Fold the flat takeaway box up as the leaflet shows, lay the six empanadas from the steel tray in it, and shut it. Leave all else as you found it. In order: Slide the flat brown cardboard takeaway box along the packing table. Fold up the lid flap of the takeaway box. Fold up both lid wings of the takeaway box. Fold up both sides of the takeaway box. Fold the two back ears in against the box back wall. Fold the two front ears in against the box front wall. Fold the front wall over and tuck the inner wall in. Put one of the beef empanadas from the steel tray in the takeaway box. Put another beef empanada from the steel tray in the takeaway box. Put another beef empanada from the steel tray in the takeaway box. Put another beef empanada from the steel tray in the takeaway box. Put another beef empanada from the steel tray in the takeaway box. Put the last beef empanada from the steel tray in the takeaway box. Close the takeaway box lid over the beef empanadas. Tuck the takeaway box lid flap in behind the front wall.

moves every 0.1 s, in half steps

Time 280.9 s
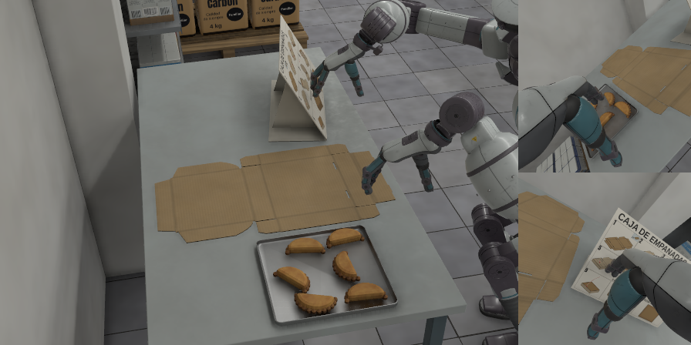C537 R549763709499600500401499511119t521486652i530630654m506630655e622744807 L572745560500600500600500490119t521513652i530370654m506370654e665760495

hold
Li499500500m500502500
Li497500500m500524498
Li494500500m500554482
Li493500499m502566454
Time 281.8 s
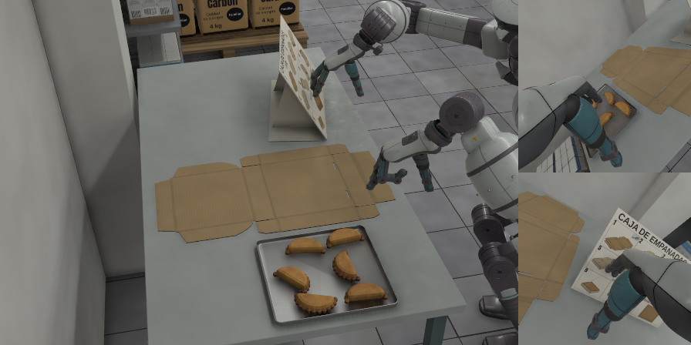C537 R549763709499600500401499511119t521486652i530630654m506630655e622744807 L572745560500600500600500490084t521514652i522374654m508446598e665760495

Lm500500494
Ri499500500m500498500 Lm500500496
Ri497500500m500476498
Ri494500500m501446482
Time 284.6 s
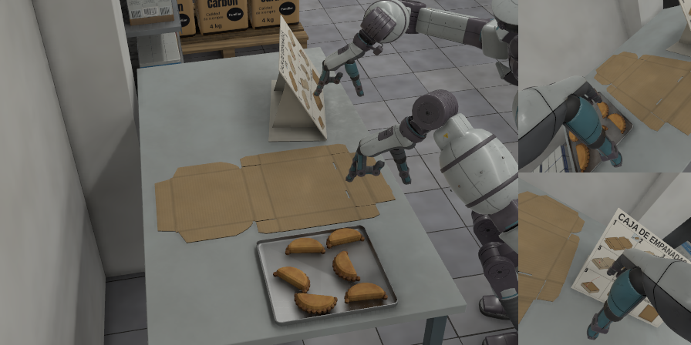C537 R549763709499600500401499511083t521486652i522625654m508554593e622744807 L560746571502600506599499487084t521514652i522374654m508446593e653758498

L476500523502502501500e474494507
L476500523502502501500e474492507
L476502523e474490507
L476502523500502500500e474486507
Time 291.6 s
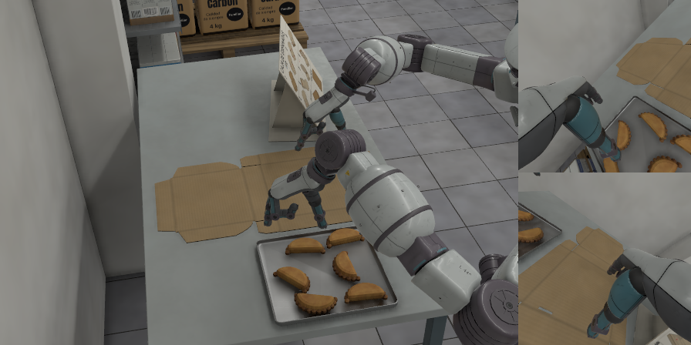C537 R532766642500600500401500484083t521487652i522628653m508554593e614748740 L508752538505600499599495485075t522507654i522377655m508446593e597739452

R468514483497468501500 L443526549t500499500i500504500m501500500e451508545
R468516483498468499500 L444528547t499498499i499502499m500500501
R468514483498466499500t500501500e489506489 L444526547500500500500t499496500i499504500m499500500
R468512482497466501500e489504489 L444528547t500496500i500504500
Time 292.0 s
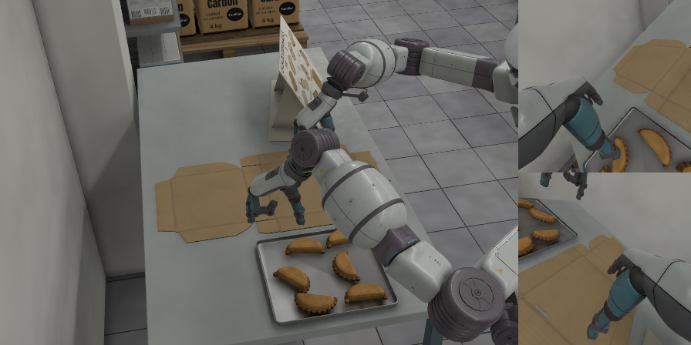C537 R524770638500600500409500458085t521487652i522629653m508554593e612750738 L495759550507600499598493484069t521504653i521383655m509446593e586741462

R468512482499468502500 L444528547500502500500t500496500i500504500
R468514483499468502500 L444528547t500496500i500504500
R468514483497468501500 L442526546t500495500i500504500
R468514483497468501500 L444526547i500504500
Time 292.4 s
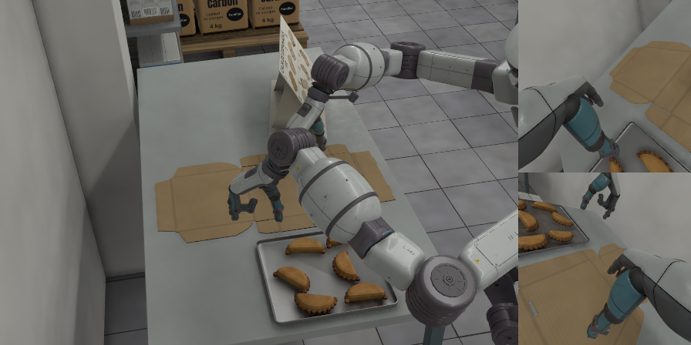C537 R517772634500600500422500437084t521487652i522629653m508554593e608752734 L483764559508600499598492483062t521499653i521388655m508446593e577744473

R468514483500468500500i500499500 L443526549500502500500t500495500i500504500
R468514483500468500500 L444528547i500504500e463502559
R468514482500468500500 L444528547t500495500i500504500e469500554
R470514482500468500500 L444526547i500504499
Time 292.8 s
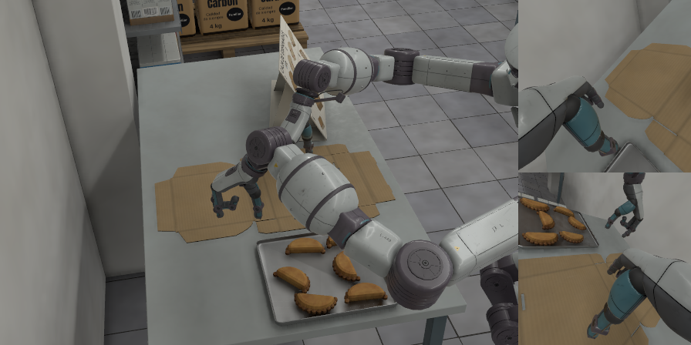C537 R511775630500600500439500421084t521487652i522628653m508554593e602754728 L471770570509600499598491482054t521494653i522394655m508446593e570744486

R470512484500468500500 L444526547499500502500t500495500i500504496
R468514483497468501500 L442528546i500504494
R468514483497468501500t500504501i500496501 L442528546500502500500t500496499i500504492
R468514483500468500500t500501501i500500501 L444528547t500496496i501504493
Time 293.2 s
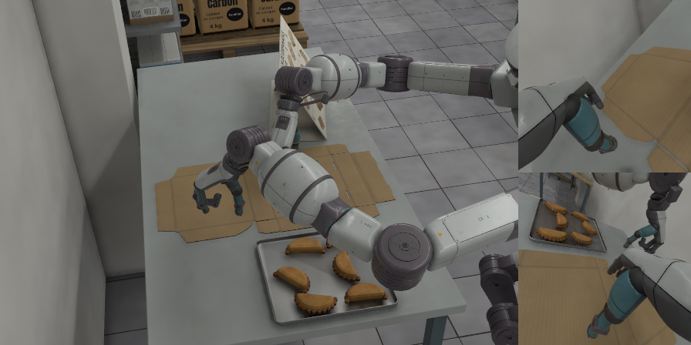C537 R504778627500600499460499409083t521488652i522627653m508554593e596756720 L459776579510600498598490481046t521489653i522400648m508446593e563745500

R468512482502468501500t500499500e463494452 L444526547t500496494i501504493
R468512482502468501500t500498500e463492450 L442526546499500502500t500496492i501503494
R468512482500468500500e466494449 L442526546t501496491i501503493
R472518485500470500500 L448528542t502495490i501503494
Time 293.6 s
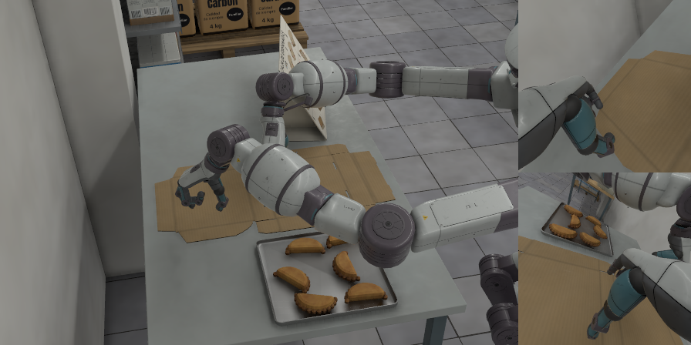C537 R497781623500600499482499402084t521487652i522628653m508554593e588755709 L448782589511599498597489481037t522483645i523405639m508446593e558745518

R475526488500474500500 L456532537499502502500t502495491
R484540492500484500500 L472536524t500496497i500501500
R491550495502492501500 L485538511501500503500t500496501i501504499m500500498
R498548499 L495534502t500499498i500501500m501500500e500510500
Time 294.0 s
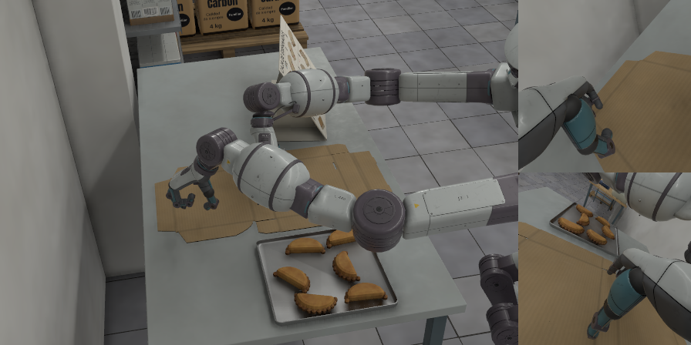C537 R494789621500600499496499400084t522487652i522628653m508554593e585758702 L441789595511599498597489480030t523477638i524408636m508446592e556746528

R501534498 L498522499t500498499i500502499m500500499
L501508498t501501496i500498500m500500501
R500504500 L500504500500500500500i500498500
R500500500
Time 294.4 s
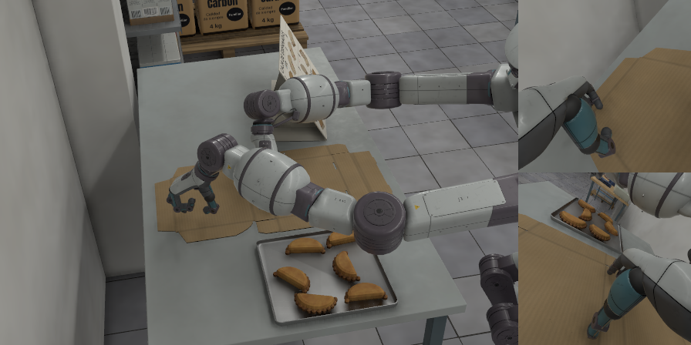C537 R494793621500600500496500400084t522487652i522628653m508554593e585760702 L441792595510599498597490480029t524476635i525408636m508446593e556747528

hold
hold
hold
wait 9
R500506500
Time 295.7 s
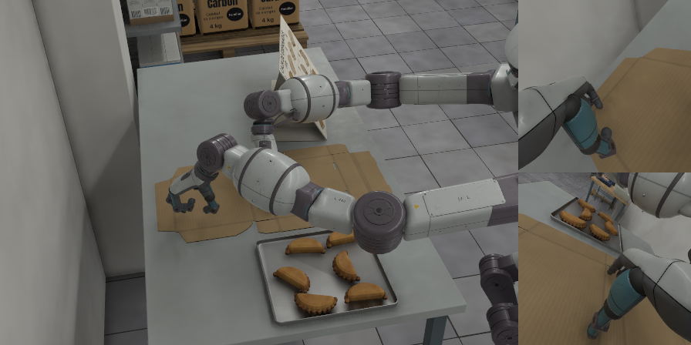C537 R494793621500600500496500400084t522487652i522628653m508554593e585760702 L441792595510599498597489480030t524477634i525407636m508446593e556747528

R497514501
R497522501498500499500
R497524501
R497524501i499501500
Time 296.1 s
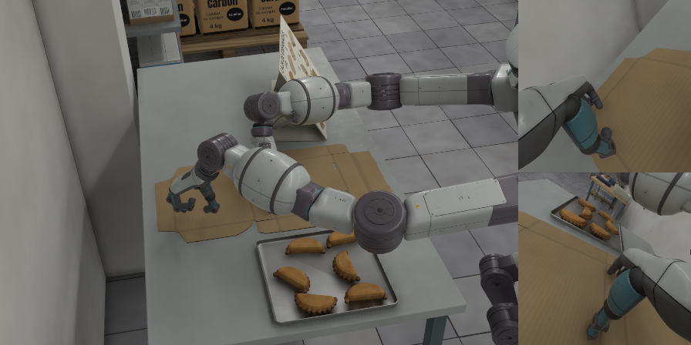C537 R493795621500600500496500400085t522486652i522628653m508554593e585761701 L441792595510599498597490480030t524477634i525407636m508446593e556747528

R497518503
R507514505t499502501
R525514507
R541512509
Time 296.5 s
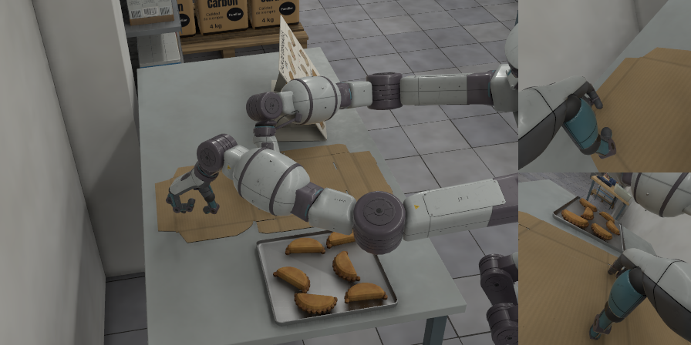C537 R496795622500600500496500400085t516487651i520630652m508554593e587762703 L441793595510599498597489480030t524477634i525407636m508446593e556747528

R551510511t504501501
R553510512t507502501
R551510511t507502502i502498501
R552510509t506503501i502497501
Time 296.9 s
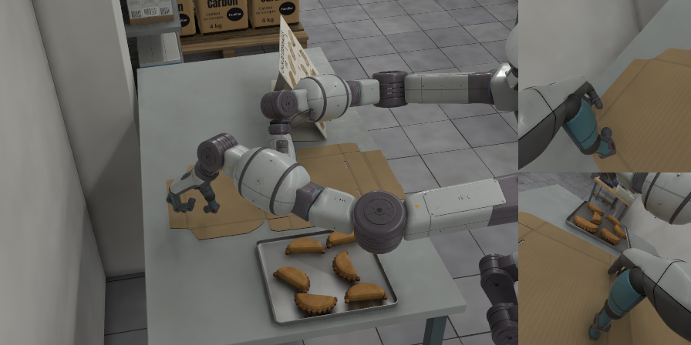C537 R507795624499600500496500400085t519487652i521630653m508554593e592765711 L441792595510599498597490480030t524477634i525407636m508446593e556747528

R552510509t503506502i501494502m500500498
R551510511i500493502m500499496
R551510511t502505502i500495502
R540510509t503503501i501497501m500500496
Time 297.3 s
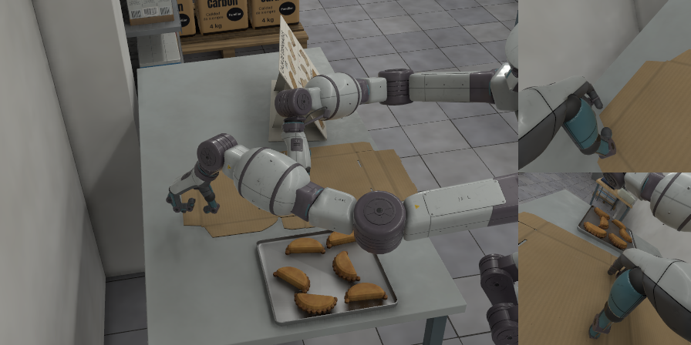C537 R517795626499600500496500400083t518488652i521628653m508554589e598767718 L441792595510599498597490480030t524477634i525407636m508446593e556747528

R520510503i501498501
Rt503502501i501499501m500501499
Rt503501501m500500501
Ri501499500m500500502
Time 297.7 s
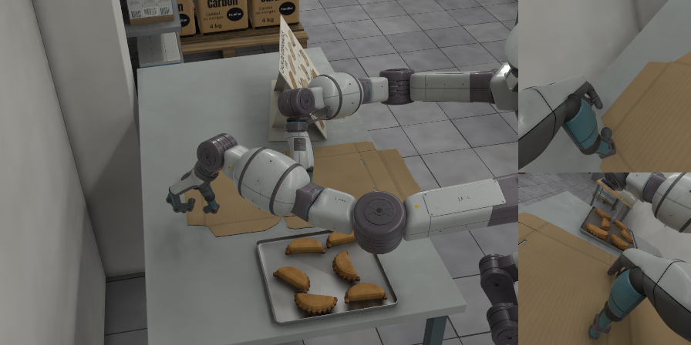C537 R518795626499600500496500400083t518487652i521627654m508554588e600767720 L441792595510599498597490480030t524477634i525407636m508446593e556747528

R509510504m500500502
R519510505i501501500m500500502
R514500503
R496482500m500500501
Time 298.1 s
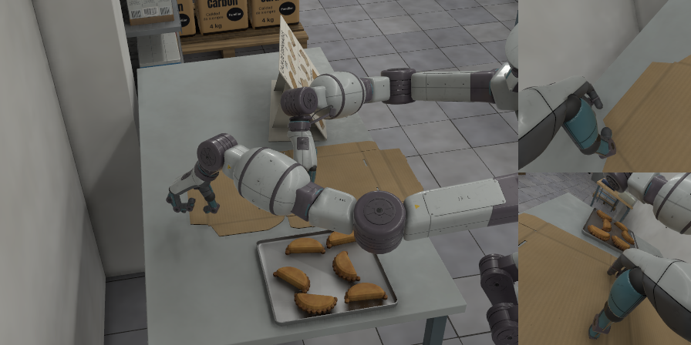C537 R520795626500600500496500400083t519487652i521627654m508554590e601768721 L441792595510599498597490480030t524477634i525407636m508446593e556747528

R456476492498502499500m500500501 L497504501
R412482484m500500503e448474446 L497510503500502500500
R384494479500502500500t501499500i500501500e435468424 L495514507
R375494480502504501500t500499500 L495514509500504500500
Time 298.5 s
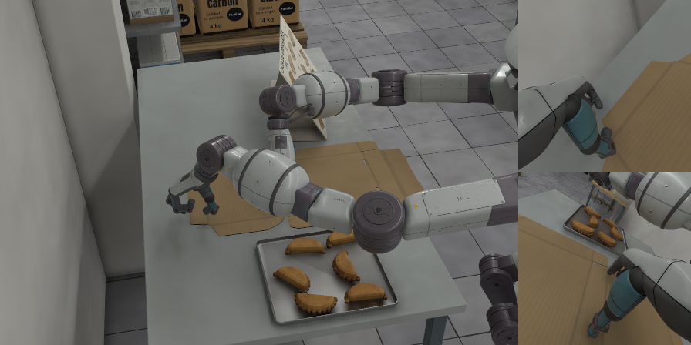C537 R502791623501600498495499400083t521488652i522627654m508554593e592763711 L440794596510599498597489479030t524477634i525407636m508446593e556747529

R393500483 L497516507
R420510486 L501524503
R450518492 L502526501
R472516496 L502520501
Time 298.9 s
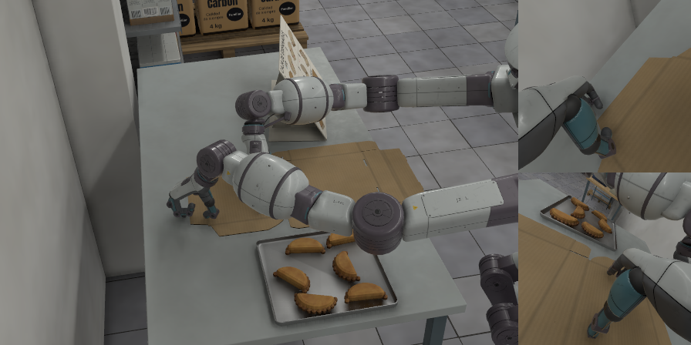C537 R487793621501600499494499400083t521487652i522626654m508554593e582760696 L440799597510599498597490478030t524477634i525407636m508446593e556749530

R487510499 L502512501
R496504500
hold
hold
hold
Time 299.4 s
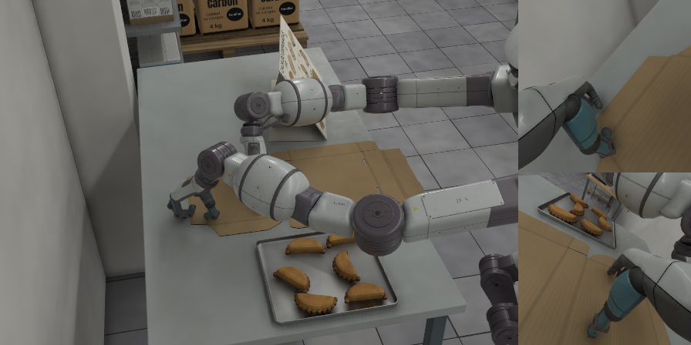C537 R486794621500600499494499400083t521487652i522626654m508554593e582760695 L440800597510599498597490478030t524477634i525407636m508446593e557750530

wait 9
R500504500
R500512500
R497520501
R497526501i500502499
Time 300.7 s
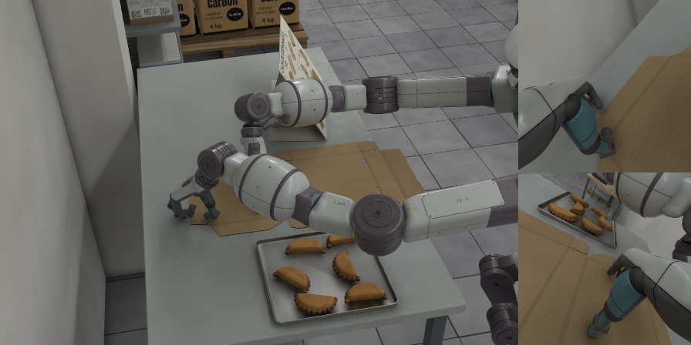C537 R486795621500600499494499400083t521487652i522626654m508554593e582760694 L441799597510599498597490478030t524477634i525407636m508446593e557750530

R497532503i499503499
R497538503
R497542503t501502501i500504499
R497544503
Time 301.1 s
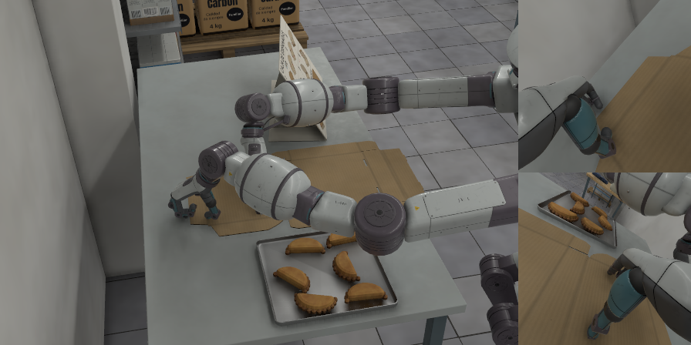C537 R486795621499600500494500400084t521486652i521627653m508554593e582760694 L441799597510599498597490478030t524477634i525407636m508446593e557750530

R497546503i500503499
Rt501502501
Ri500504499
Ri501504499
hold
R495548502t502503501 L493510502
